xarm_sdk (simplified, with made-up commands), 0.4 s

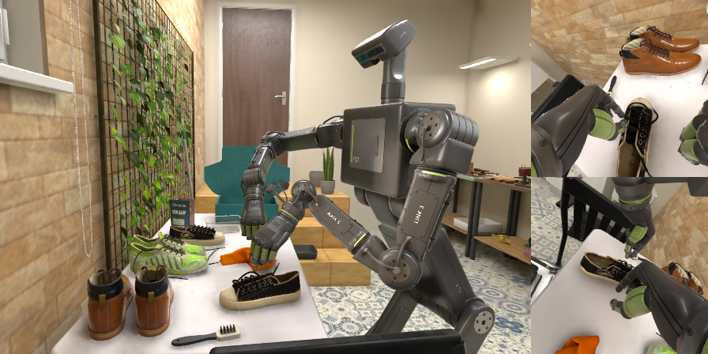R 368 -133 120, -8 4 -100, 33 94 1, 7, tips 15 31 124, 15 63 126, 7 44 74, -10 40 66, -21 39 60. L 411 -3 119, 15 -25 -96, -85 -53 0, 0, tips 15 -37 123, 16 -55 124, 6 -43 73, -10 -40 65, -21 -39 59. Base. Camera 643 811 467, -29 -95 -13, -96 29 2
right.set_servo_cartesian([367.9, -133.5, 120.4, 179.4, -5.0, 160.6])
right.set_gripper_position(61)
right.move_thumb(15.3, 31.3, 124.4)
right.move_index(15.2, 62.7, 125.6)
right.move_middle(6.6, 43.5, 74.4)
right.move_ring(-9.6, 40.0, 65.8)
right.move_little(-21.5, 38.8, 59.9)
left.set_servo_cartesian([410.8, -3.3, 119.2, 179.8, -16.8, -57.8])
left.set_gripper_position(0)
left.move_thumb(15.1, -36.7, 123.0)
left.move_index(16.3, -55.4, 124.2)
left.move_middle(6.1, -43.3, 73.1)
left.move_ring(-9.7, -40.3, 65.0)
left.move_little(-21.3, -39.1, 58.8)
base.move(0.0, 0.0, 0.0)

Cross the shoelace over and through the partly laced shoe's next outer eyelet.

right.set_servo_cartesian([378.3, -154.0, 124.0, 180.0, -0.5, 194.9])
right.set_gripper_position(62)
right.move_thumb(15.6, 30.7, 124.3)
right.move_index(15.4, 63.1, 125.2)
right.move_middle(6.5, 43.6, 74.5)
right.move_ring(-9.6, 39.9, 65.8)
right.move_little(-21.3, 38.8, 60.0)
left.set_servo_cartesian([414.0, -33.4, 106.8, 179.9, -16.6, -52.7])
left.set_gripper_position(22)
left.move_thumb(15.0, -34.0, 124.2)
left.move_index(15.7, -59.8, 125.5)
left.move_middle(6.1, -43.3, 74.1)
left.move_ring(-9.8, -40.3, 66.8)
left.move_little(-20.9, -39.1, 60.3)
base.move(-0.2, -0.1, 0.0)
